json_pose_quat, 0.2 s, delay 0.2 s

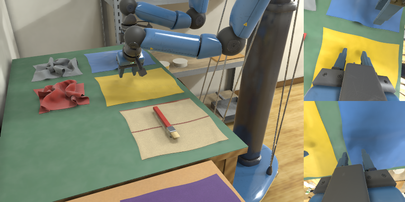R 423 -231 842, 0 0 -100, 0 -100 0, 44. L 485 -84 839, 0 -57 -82, -100 1 0, 45. Base. Camera 762 927 1312, -30 -81 -50, -93 36 -2
{"right": {"position": [0.423, -0.231, 0.842], "rotation": [0.000, -1.000, 0.000, 0.000], "gripper": 0.044}, "left": {"position": [0.485, -0.084, 0.839], "rotation": [0.212, 0.672, -0.677, 0.213], "gripper": 0.045}, "base": [0.000, 0.000, 0.000]}

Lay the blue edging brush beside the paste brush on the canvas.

{"right": {"position": [0.423, -0.231, 0.835]}}
